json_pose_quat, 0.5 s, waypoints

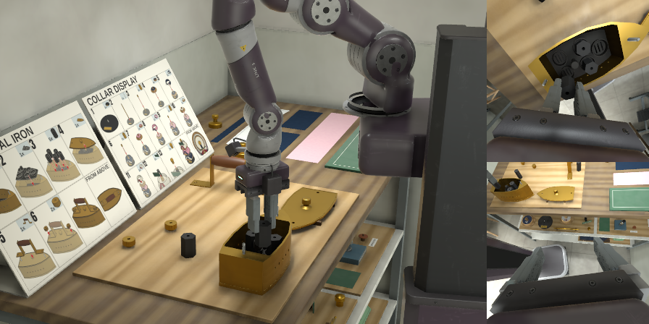R 351 -81 263, -1 68 -73, 100 1 -1, 94. L -19 399 133, 0 0 -100, 61 -79 0, 27. Base. Camera -1384 240 818, 92 13 -37, 14 -99 1
{"right": {"position": [0.351, -0.081, 0.263], "rotation": [0.262, -0.657, -0.659, -0.255], "gripper": 0.094}, "left": {"position": [-0.019, 0.399, 0.133], "rotation": [0.002, 0.947, 0.323, 0.000], "gripper": 0.027}, "base": [0.000, 0.000, 0.000]}

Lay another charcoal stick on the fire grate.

{"left": {"position": [-0.020, 0.398, 0.087], "gripper": 0.021}}
